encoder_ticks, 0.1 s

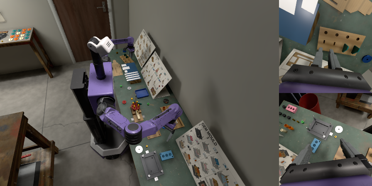R joints 131 55 43 98 -22 -141 41, 433 -407 205, -40 -40 -83, -70 72 0, 94. L joints 92 105 83 90 -58 -102 40, 339 646 98, 0 -1 -100, -40 92 -1, 22. Torso joints 729. Base. Camera 177 -778 1171, 13 62 -78, 99 -16 4
3537,2673,2537,3165,1794,443,2520,94,3091,3239,2989,3069,1385,890,2508,22,729,0,0,2048

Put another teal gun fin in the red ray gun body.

3536,2672,2537,3165,1794,443,2520,94,3098,3222,2957,2941,1381,922,2377,22,729,0,0,2048
